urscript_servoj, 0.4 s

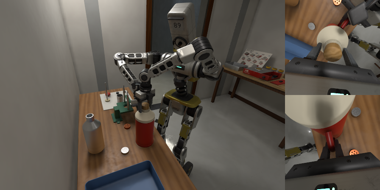R joints 92 44 -123 123 -125 36 -146, 382 -73 141, 25 44 -86, 87 -49 0, 16. L joints 127 2 -133 92 -45 57 145, 429 8 270, 0 0 -100, -100 10 0, 69. Torso joints 463. Base. Camera 951 494 753, -63 -61 -48, -70 71 1
servoj([1.6143, 0.7597, -2.1390, 2.1411, -2.1780, 0.6350, -2.5415]) # right
rq_move(219) # right
servoj([2.2170, 0.0358, -2.3237, 1.6019, -0.7899, 0.9910, 2.5334]) # left
rq_move(96) # left
set_torso([0.463])
set_base([0.000, 0.000, 0.0000])

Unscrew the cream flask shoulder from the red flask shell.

servoj([1.6190, 0.7583, -2.1401, 2.1417, -2.1707, 0.6371, -2.5449]) # right
rq_move(254) # right
servoj([2.1478, 0.0937, -2.2284, 1.6017, -0.9172, 1.0612, 2.0338]) # left
